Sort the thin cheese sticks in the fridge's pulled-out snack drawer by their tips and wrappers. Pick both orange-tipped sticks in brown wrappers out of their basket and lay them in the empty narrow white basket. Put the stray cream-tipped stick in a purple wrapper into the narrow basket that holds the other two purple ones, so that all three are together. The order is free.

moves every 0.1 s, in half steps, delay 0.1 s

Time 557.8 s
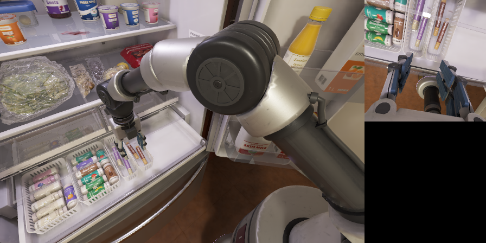C545 R456630341500600500579500562060e516526302

done
